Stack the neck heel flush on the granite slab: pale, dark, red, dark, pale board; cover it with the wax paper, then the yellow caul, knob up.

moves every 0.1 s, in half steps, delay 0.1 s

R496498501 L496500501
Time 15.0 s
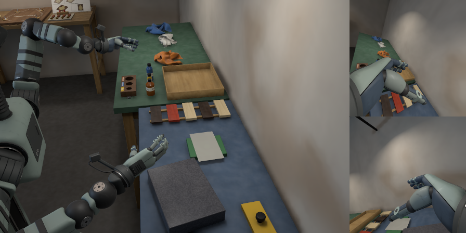C535 R474643419514514598591459493080t513490603i518589604m503590605r489590602e390655331 L455614543596528492494495400080t513510603i518411604m503411605r489410602e353595549

B502503495
B509512481
B518523463
B526532448
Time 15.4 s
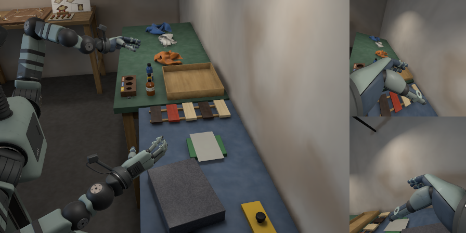C535 R474643417518513598590459489080t513490603i518589604m503590605r489590602e388655332 L459613540596527489490495401080t513510603i518411604m503411605r489410602e356595550

B530537440
B532539436
B530536440
L495494491 B525530450
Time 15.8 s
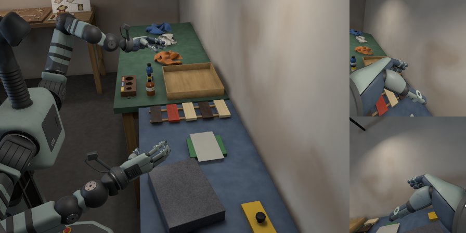C535 R477643413535514593587459474080t513490603i518589604m503590605r489590602e377654342 L485614538592528472472494404080t513510603i518411604m503411605r489410602e382595563

B516520465
B507509483
hold
hold
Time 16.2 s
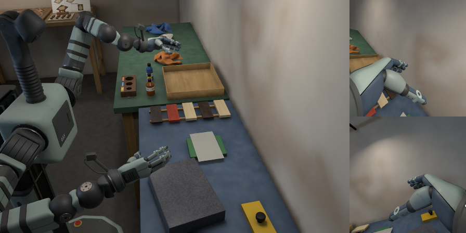C535 R478643409543514589585459466080t513490603i518589604m503590605r489590602e369655349 L496614533589528464464495407080t513510603i518411604m503411605r489410602e400595568

hold
hold
hold
hold
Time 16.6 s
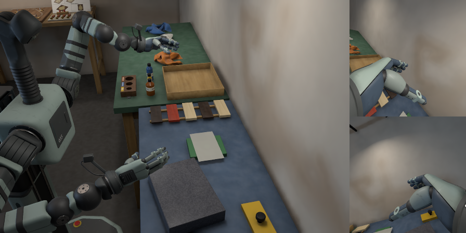C535 R477643408543514589585459466080t513490603i518589604m503590605r489590602e370655349 L495614532589528464464495407080t513510603i518411604m503411605r489410602e400595568

hold
hold
hold
L501512508503506501500t500499500i500501500m500501500r500501500
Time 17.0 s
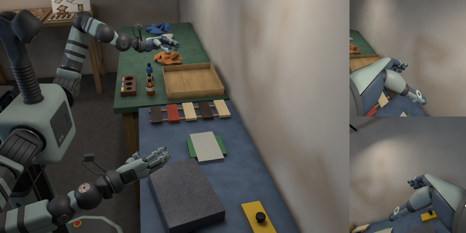C535 R477643409543514589585459466080t513490603i518589604m503590605r489590602e370655349 L495614532589528464464495407080t513510603i518411604m503411605r489410602e400595568

L506530515506512500500t500496501i500504501m500504500r500505500
L508550527511520500500t500496501i500505501m500505500r500505500
L510564532513528501500t500495501i500505501m500505500r500505500e511590590
L512572536516532502500t500493501m500501500r500503500e514624602
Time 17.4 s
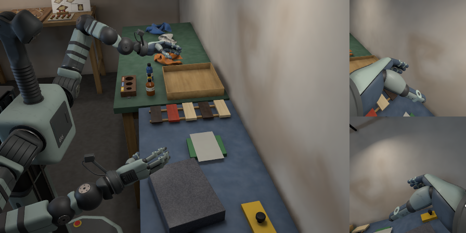C535 R477643408543514589585459466080t513490603i518589604m503590605r489590602e370655349 L497621535584531456454500411079t513507604i518416605m503415605r490415602e400600576

L514576537518534502500t500481502i500509502m500504501e504638593
L514574535517534500500t500499500i500501500m500501500e488636575
L513574534517534500500t500491501i500505501m500505500
L511572534517534500500t500508499i500496499m500500499
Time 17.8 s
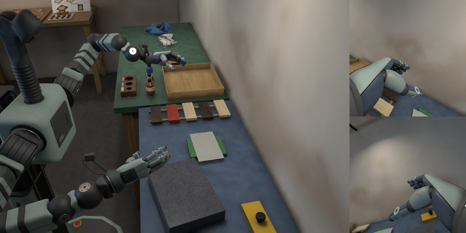C535 R477643409543514589585459466080t513490603i518589604m503590605r489590602e370655349 L500638543572538441434509426065t513497606i518421606m503418606r490417602e400628595

L513574534517534500500t500507499
L513574534517534500500m500498500
L515574533519534499500
L515574533519534499500
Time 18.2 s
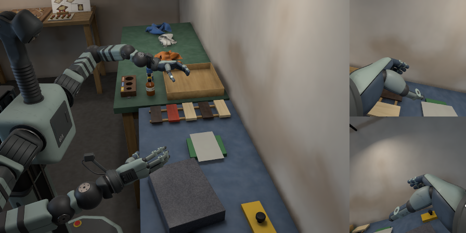C535 R477643409543514589585459466080t513490603i518589604m503590605r489590602e370655349 L503655550555546431418517446072t513503605i518418606m503418605r490417602e394645601

L514570531517532500500
L512570532518532502500
L512570532518534502500
L514570531517534500500
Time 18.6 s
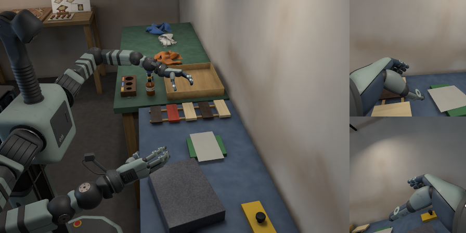C535 R477643409543514589585459466080t513490603i518589604m503590605r489590602e370655349 L506671557537556426407523470073t513503605i518418606m503417605r490417602e395648601

L516572530517532500500
L514574531518532502500
L515578533518532502500
L514574531515530501500
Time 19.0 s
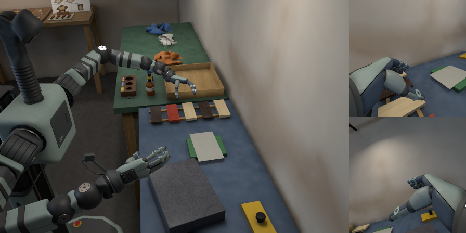C535 R477643409543514589585459466080t513490603i518589604m503590605r489590602e370655349 L509687564519566428403524497073t513503605i518418606m503417605r490417602e404645598

L513568527515530501500
L510550520511522500500
L505530513507514502500
L500512506504506500500
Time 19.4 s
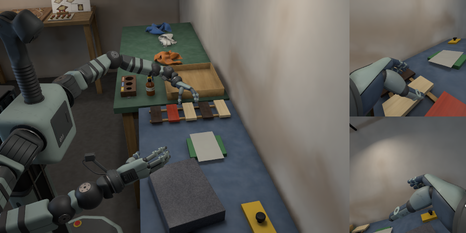C535 R477643409543514589585459466080t513490603i518589604m503590605r489590602e370655349 L511701569505573432404523518073t513503605i518418606m503417605r490417602e418649591

hold
hold
hold
hold
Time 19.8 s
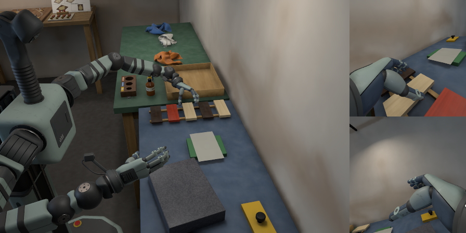C535 R477643409543514589585459466080t513490603i518589604m503590605r489590602e370655349 L511702570504574433405522520073t513503605i518418606m503417605r490417602e420651590

hold
L496498500
L496496500
hold
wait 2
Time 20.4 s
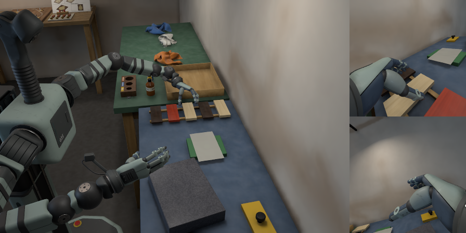C535 R477643409543514589585459466080t513490603i518589604m503590605r489590602e370655349 L511702570504574433405522520073t513503605i518418606m503417605r490417602e420651590

L496516501
L497532503
L497538503
L498536501
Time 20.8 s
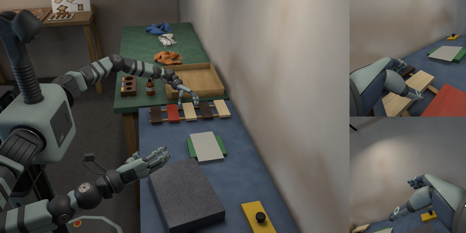C535 R477643409543514589585459466080t513490603i518589604m503590605r489590602e370655349 L511706570504574433405522520073t513503605i518418606m503417605r490417602e421653589

L496532501
L496526500
L497512499
L497502499
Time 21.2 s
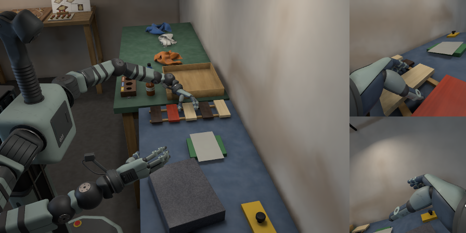C535 R477643409543514589585459466080t513490603i518589604m503590605r489590602e370655349 L511713570503574433405522520073t513503605i518418606m503417605r490417602e422658588

hold
hold
Lt501495500r500505500
Lt502489501r499508501
Lt502487501r499508501
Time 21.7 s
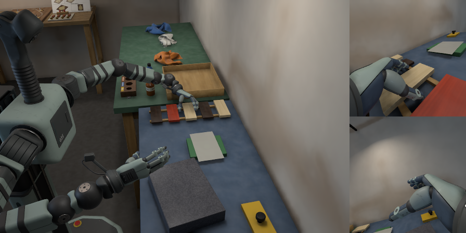C535 R477643409543514589585459466080t513490603i518589604m503590605r489590602e370655349 L511713570504574433405522520070t513500605i518418606m503417605r490420602e422658588

Lt502488500r499507500
Lt501491500r500507500
Lt501493499r501507500
Lt500494499r501507500
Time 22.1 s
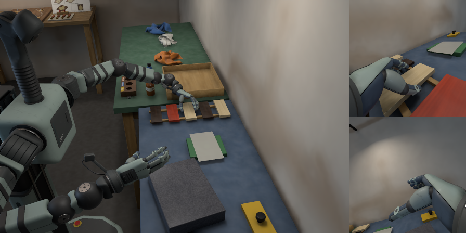C535 R477643409543514589585459466080t513490603i518589604m503590605r489590602e370655349 L511713570504574433405522520058t515488606i518418606m503417605r488428603e422658588

Lt500495499r501507499
hold
hold
L498480501r501505500
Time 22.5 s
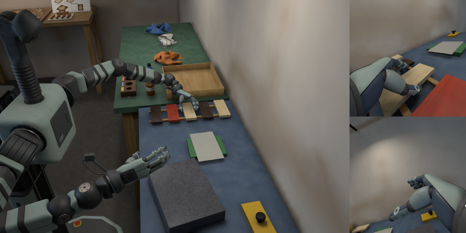C535 R477643409543514589585459466080t513490603i518589604m503590605r489590602e370655349 L511713570504574433405522520058t516488605i518418606m503417605r489430602e422658588

L497460499t498494500
L496432491
L495416476
L493422449499498498500
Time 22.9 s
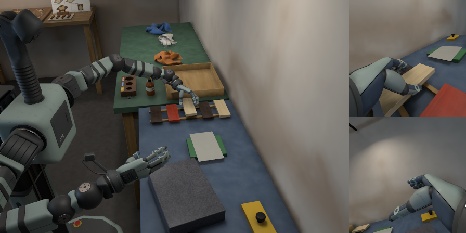C535 R477643409543514589585459466080t513490603i518589604m503590605r489590602e370655349 L511703569504574433405522520058t516488605i518418606m503417605r489430603e421653590

L489444423500496500500
L487470404502496499500
L488488397502496499500
L489498395
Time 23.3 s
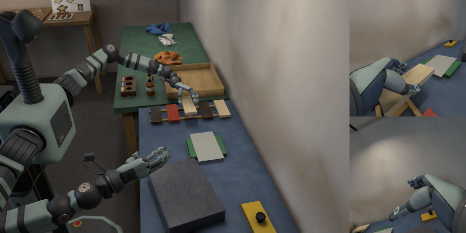C535 R477643409543514589585459466080t513490603i518589604m503590605r489590602e370655349 L509694552506574433404523517058t516488605i518418606m503417605r489429603e416641592

L489498395499496498500e512494491
L488498393499496498500
L487500396500496500500
L487500396500496500500
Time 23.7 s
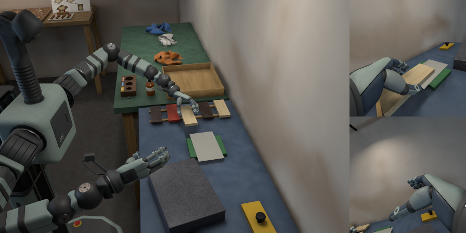C535 R477643409543514589585459466080t513490603i518589604m503590605r489590602e370655349 L508694529508574434404523514058t516488605i518418606m503417605r489429603e418639590

L488498397499496498500
L489498395499496498500
L489498395502496499500
L488500397502496499500
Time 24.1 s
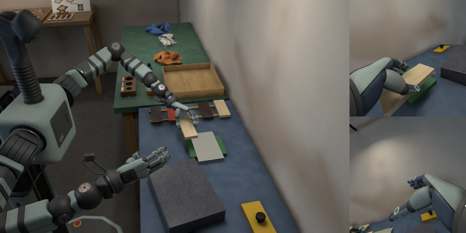C535 R477643409543514589585459466080t513490603i518589604m503590605r489590602e370655349 L506694506510574434404524511058t516488605i518418606m503417605r489429603e425635583

L488500397499496498500
L487498396499494498500
L488498397e545496429
L488500397499496498500e542500426
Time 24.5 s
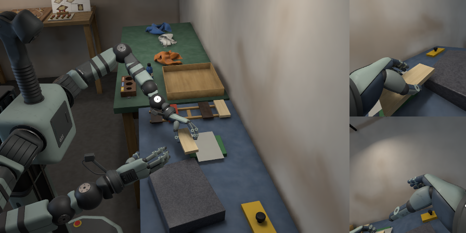C535 R477643409543514589585459466080t513490603i518589604m503590605r489590602e370655349 L504694483513575435403524508058t516488605i518418606m503417605r489429603e435632570

L491502399499496498500e539498418
L491504399501496497500e536500411
L489506399500494500500e531506409
L489508399500494500500e526512406
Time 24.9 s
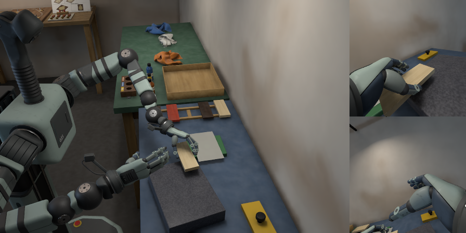C535 R477643409543514589585459466080t513490603i518589604m503590605r489590602e370655349 L503695461516575435403525505058t516488605i518418606m503417605r489429603e444632552

L489510399
L489510406499496498500
L490510414499496498500
L492506435
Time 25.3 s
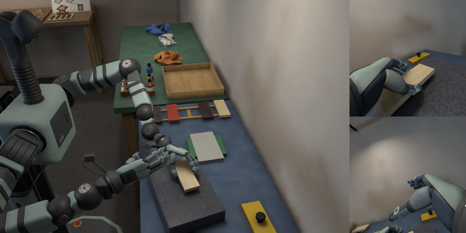C535 R477643408543514589585459466080t513490603i518589604m503590605r489590602e370655349 L501698439518574435403525502058t516488605i518418606m503417605r489429603e449634532

L494502457502498499500
L495500481
L497498497499498498500
hold
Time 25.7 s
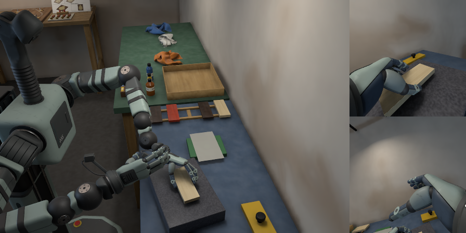C535 R477643408543514589585459466080t513490603i518589604m503590605r489590602e370655349 L500699430519575436403525501058t516488605i518418606m503417605r489429603e449637522

hold
hold
hold
L497498503
L498498505
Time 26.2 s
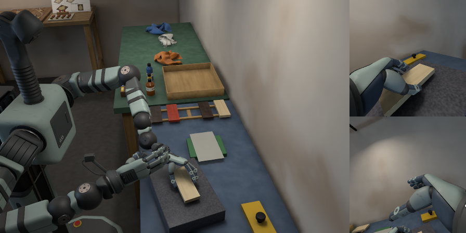C535 R477643409543514589585459466080t513490603i518589604m503590605r489590602e370655349 L500699430520574436403526500058t516488605i518418606m503417605r489429603e449637521

hold
hold
hold
L494506502498502501500
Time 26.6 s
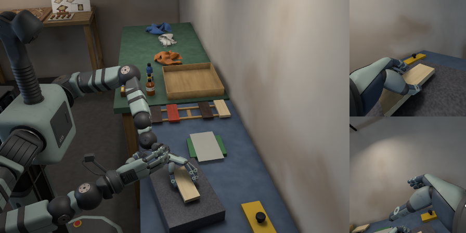C535 R477643409543514589585459466080t513490603i518589604m503590605r489590602e370655349 L500699431519574436403526500058t516488605i518418606m503417605r489429603e449637522

L490512502494502502500
L491512504
L493510503
L496508501497500499500
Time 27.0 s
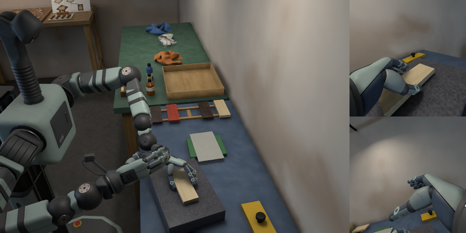C535 R477643409543514589585459466080t513490603i518589604m503590605r489590602e370655349 L499701431518573434403525501058t516488605i518418606m503417605r489429603e449638523

L496506501
L499502503
hold
hold
hold
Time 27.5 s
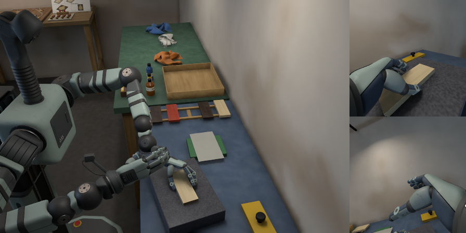C535 R477643409543514589585459466080t513490603i518589604m503590605r489590602e370655349 L499703431518572433403525500057t516488605i518418606m503417605r489429603e450639522

L496500501t499497500r500503500
Lt500501500r500501500
Li500499500m500499500r500499500
L497496503t500501500
L498482505t500501500i500498500m500498500r500499500
L497466514t500502500m500498500r500499500
L491464542500502500500t500504500i500497499m500496500r500496500
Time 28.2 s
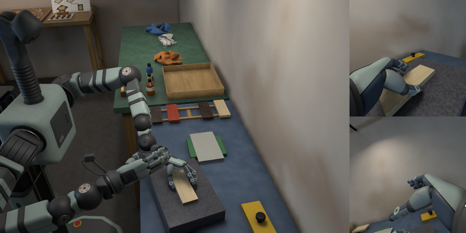C535 R477643408543514589585459466080t513490603i518589604m503590605r489590602e370655349 L499700431518572433403525500061t516490605i518416606m503416605r489428603e449639523

L483472573500504500500t498508500m500497500r500493500e495474575
L479484596500504500500t497511500m500499500r501491499e491480594
L477494606501504502500t497509499i500500501m500502500e485486600
L474500604501504502500t498506499i500501501m500503500e478490599
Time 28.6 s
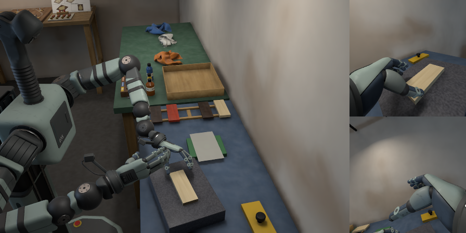C535 R477643409543514589585459466080t513490603i518589604m503590605r489590602e370655349 L496696447517573433403525503073t514499606i518413605m503413605r489420602e448633537

L473502603500506500500i500503501m500503500
L475500602500506500500i500503500m500503500
L476500604i500503500
L474502604501504502500
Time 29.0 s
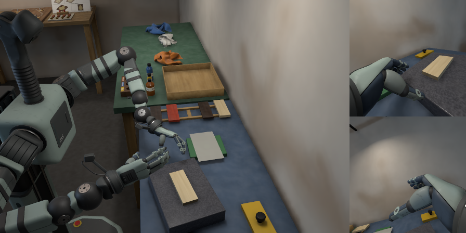C535 R477643408543514589585459466080t513490603i518589604m503590605r489590602e370655349 L490696469514573433403525506073t513503605i518417606m503417605r490418602e441631559

L474502604501506502500
L476500604500506500500
L477500606500504500500
L477502606501504502500e413532585
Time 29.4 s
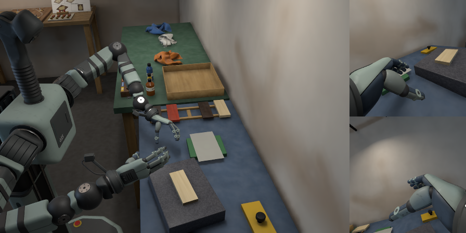C535 R477643409543514589585459466080t513490603i518589604m503590605r489590602e370655349 L485696492512573433403524509073t513503605i518418606m503418605r490418602e428634579

L476504604501506502500
L476506604
L476508604500504500500
L476512604500504500500
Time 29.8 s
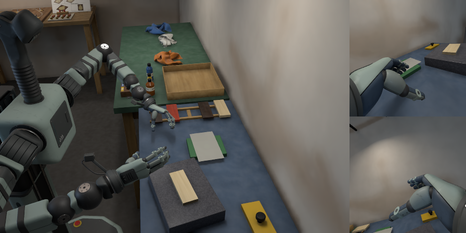C535 R477643409543514589585459466080t513490603i518589604m503590605r489590602e370655349 L480698514509574433404524513073t513503605i518418606m503418605r490418602e408642596

L478514603501504502500
L477516601501506502500
L474516600
L475516602500504500500
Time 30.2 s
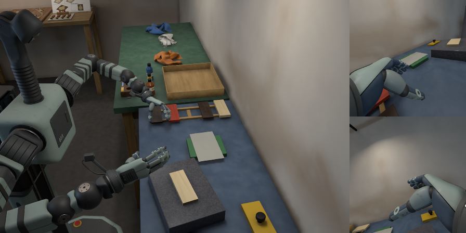C535 R477643409543514589585459466080t513490603i518589604m503590605r489590602e370655349 L475701536507574433404523516073t513503605i518418606m503418605r490418602e387658603

L477516601501504502500
L477516597501504502500
L478516588502504499500
L483510567502504499500
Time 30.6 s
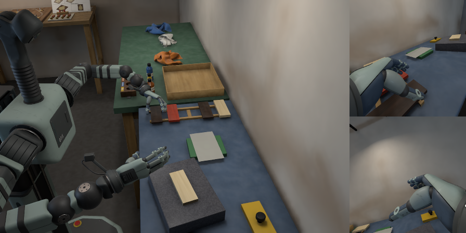C535 R477643409543514589585459466080t513490603i518589604m503590605r489590602e370655349 L470705558505574433405523519073t513503605i518418606m503418605r490418602e376669602

L489506543
L495502521
hold
hold
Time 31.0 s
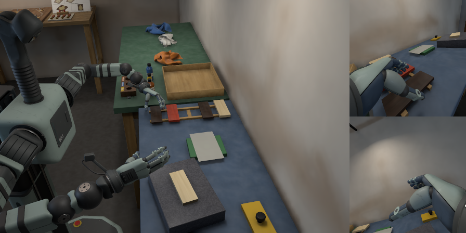C535 R477643409543514589585459466080t513490603i518589604m503590605r489590602e370655349 L468706566504574433405523520073t513503605i518418606m503418605r490418602e374669602

hold
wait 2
L499500496
hold
hold
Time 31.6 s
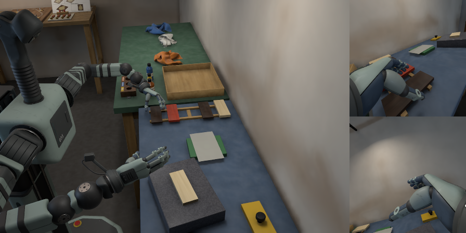C535 R477643409543514589585459466080t513490603i518589604m503590605r489590602e370655349 L468706565504574433405523520073t513503605i518418606m503418605r490418602e375669602

hold
L498510501
L499522503
L497528503
